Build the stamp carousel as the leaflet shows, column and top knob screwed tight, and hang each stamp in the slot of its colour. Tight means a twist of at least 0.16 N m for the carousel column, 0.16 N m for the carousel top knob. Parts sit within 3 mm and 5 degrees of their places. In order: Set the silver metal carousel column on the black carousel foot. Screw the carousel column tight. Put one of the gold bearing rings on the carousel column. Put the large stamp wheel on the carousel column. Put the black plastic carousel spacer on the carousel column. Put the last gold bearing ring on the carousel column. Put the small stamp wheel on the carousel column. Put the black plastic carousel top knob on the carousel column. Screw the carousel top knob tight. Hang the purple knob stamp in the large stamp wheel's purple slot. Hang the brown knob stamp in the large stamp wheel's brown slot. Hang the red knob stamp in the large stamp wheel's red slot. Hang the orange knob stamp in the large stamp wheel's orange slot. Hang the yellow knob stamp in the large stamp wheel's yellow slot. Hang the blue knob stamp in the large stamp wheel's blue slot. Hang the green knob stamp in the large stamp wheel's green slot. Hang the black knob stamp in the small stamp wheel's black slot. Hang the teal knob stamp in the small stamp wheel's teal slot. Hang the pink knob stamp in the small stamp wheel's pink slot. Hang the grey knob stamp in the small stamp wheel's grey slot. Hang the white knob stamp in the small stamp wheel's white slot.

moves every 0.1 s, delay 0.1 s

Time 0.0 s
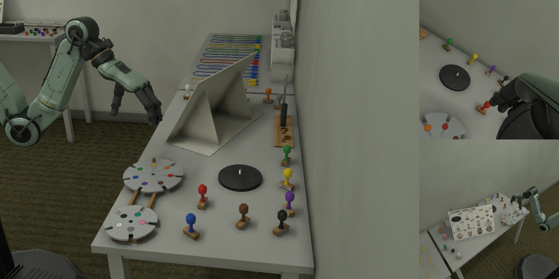C528 R444620515500600500595500468115t519487648i527625649m505626650r484626645e363632519

hold
R497504505500500499500
R493510513500501497500
R491514520500502495500
R489516523501502494500
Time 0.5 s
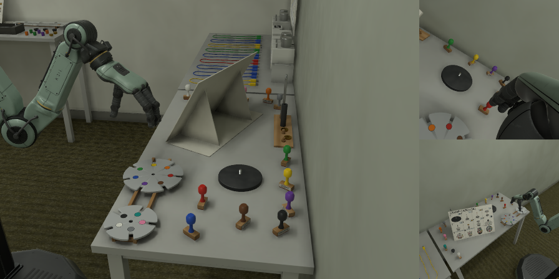C528 R443623518503600500594497466115t519487648i527625649m505626650r484626645e359634521

R491513517501501495500
R496506507
hold
hold
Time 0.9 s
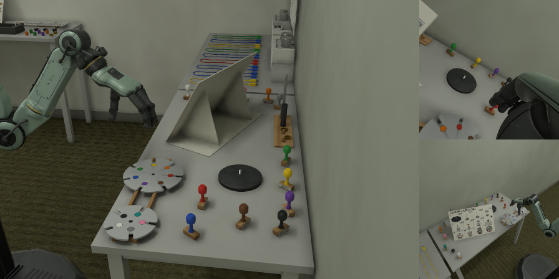C528 R440627524509600501593492465115t519487648i527625649m505626650r484626645e348637522

hold
R500498500
R500494500e501494500
R500488500e499487500
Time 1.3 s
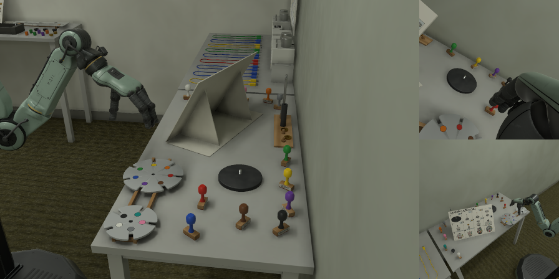C528 R440627524509600501593492465115t519487648i527625649m505626650r484626645e349637522

R500482500e499481500
R500478500e502479500
R500473500e506478501
R500475500e504479501
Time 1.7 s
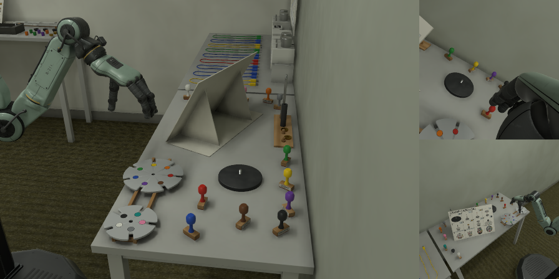C528 R440618524509600501593492465115t519487648i527625649m505626650r484626645e349630522

R500480500e501480500
R500483500e499481500
R500481500e500481500
R500481500e499481500
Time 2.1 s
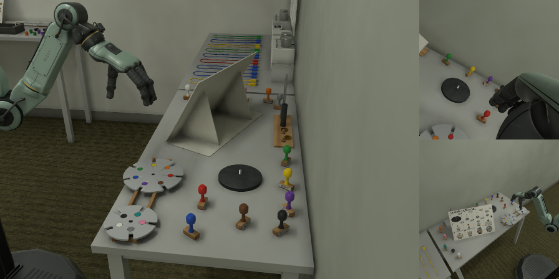C528 R440609524509600501593492465115t519487648i527625649m505626650r484626645e350621523

R500481500e499480500
R500481500e499480500
R500480500e500480500
R500480500e500480500
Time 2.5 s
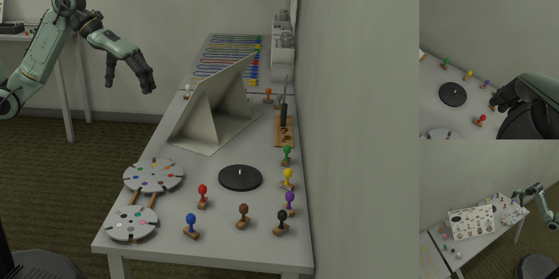C528 R440600524509600501593492465115t519487648i527625649m505626650r484626645e350612522

R500480500e500480500
R500480500e500480500
R500481500e499480500
R500481500e499480500
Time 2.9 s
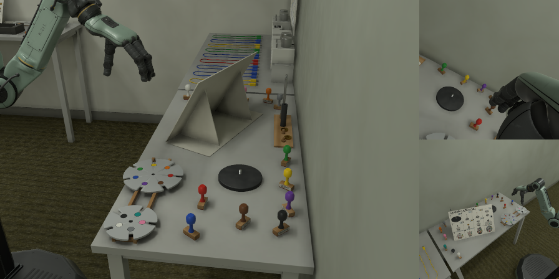C528 R440591524509600501593492465115t519487648i527625649m505626650r484626645e350603522

R500483500e497481500
R500488500e495483500
R500494500e496491500
hold
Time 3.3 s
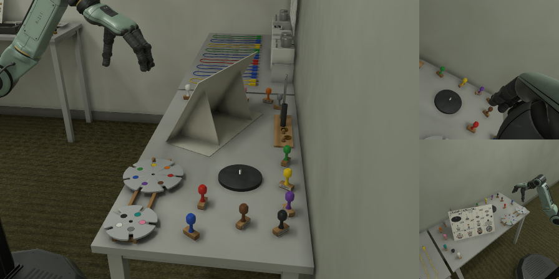C528 R440585524509600501593492465115t519487648i527625649m505626650r484626645e349595522

hold
hold
hold
hold
B500500502
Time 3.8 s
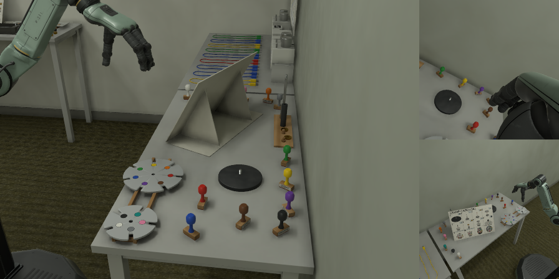C528 R440585524509600501593492465115t519487648i527625649m505626650r484626645e348594522

B500500508
B500500515
B500500522
B500500528
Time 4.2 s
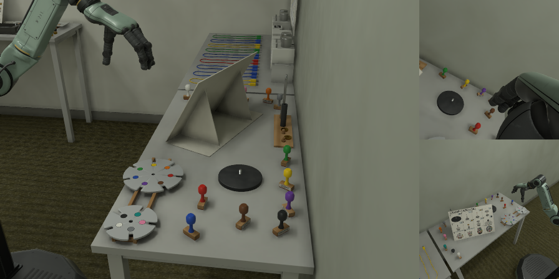C528 R440585527509600501594492467115t519487648i527625649m505626650r484626645e349594523

R500500501 B500500535
B500500540
B500500546
B500500551
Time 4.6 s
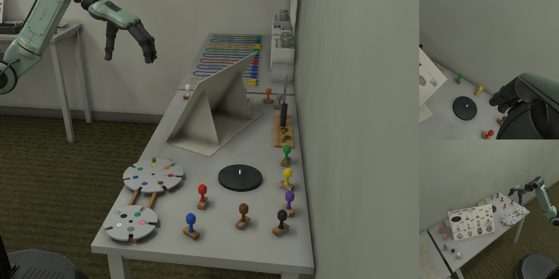C528 R439585541508600502597492477115t519487648i527625649m505626650r484626645e348594528

B500500555
R499499501 B500500559
B500500562
B500500564
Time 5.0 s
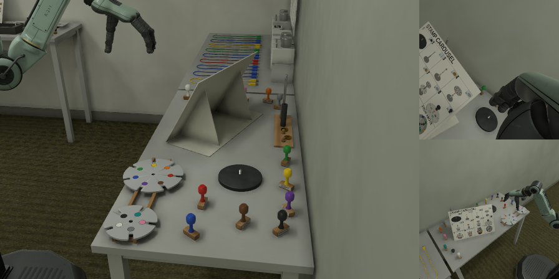C528 R435585564508600503600492494115t519487648i527625649m505626650r484626645e347594535

R500500500 B500500566
B500500568
B500500568
B500500567
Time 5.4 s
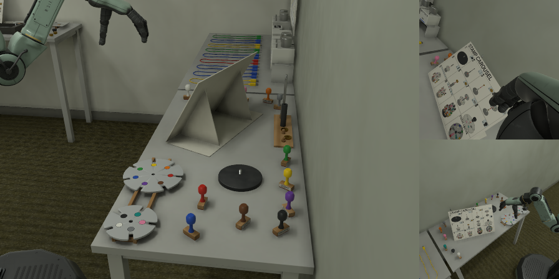C528 R424585590507600505599492514115t519487648i527625649m505626650r484626645e345594544

B500500566
B500500565
B500500562
B500500559
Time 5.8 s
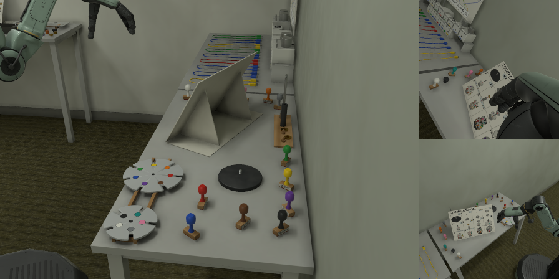C528 R408585613506600506594492534115t519487648i527625649m505626650r484626645e340594552

B500500555
B500500550
B500500545
B500500540
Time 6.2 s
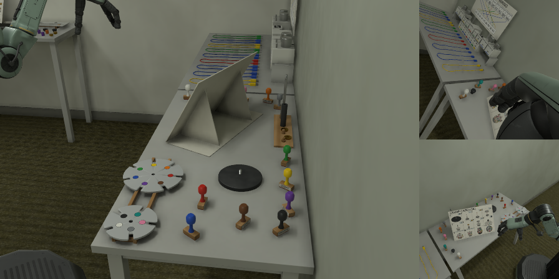C528 R392585629505600507587492549115t519487648i527625649m505626650r484626645e335594558

B500500534
R501500499 B500500528
B500500522
B500500515
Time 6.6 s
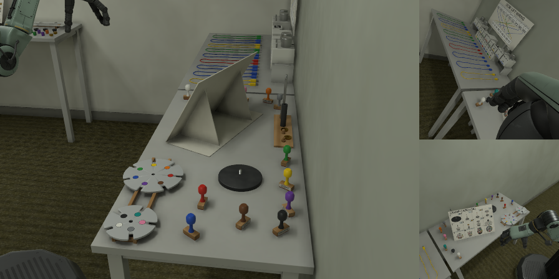C528 R380585638504600508581492558115t519487648i527625649m505626650r484626645e331594561

B500500507
B501500502
B506500500
R501500500 B513500499
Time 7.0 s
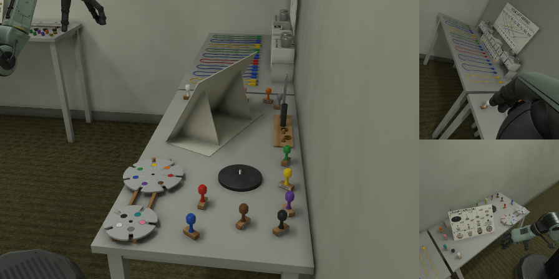C528 R377585640504600508579492561115t519487648i527625649m505626650r484626645e330594562

B519500499
B525500500
B531500500
B537500500
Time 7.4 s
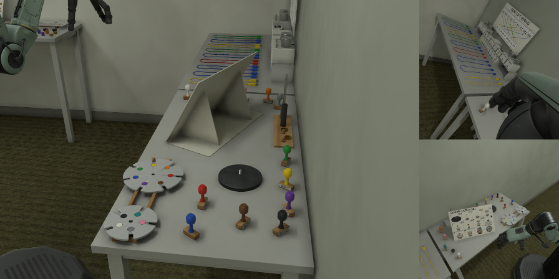C528 R383585645504600508579492561115t519487648i527625649m505626650r484626645e336594567

B542500500
B547500500
B551500500
B555500500
